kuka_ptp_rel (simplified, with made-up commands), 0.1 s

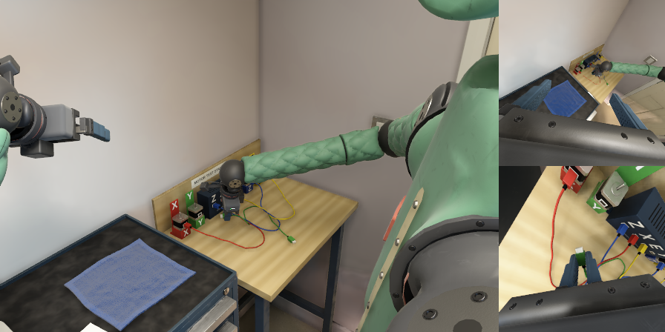R joints 15 66 -35 103 43 -73 -2, 676 -590 96, 25 -23 -94, 51 -79 33, 15. L joints 58 29 -38 120 -101 76 7, 698 -34 609, 23 -79 -57, -93 -35 11, 110. Torso joints 901. Base. Camera 174 443 887, 33 -82 -47, -93 -37 -1

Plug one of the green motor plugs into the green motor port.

R: PTP_REL {A1 0.68, A2 -1.20, A3 0.54, A4 -1.60, A5 1.08, A6 -0.89, A7 2.14}
R: GRIP(0.0)
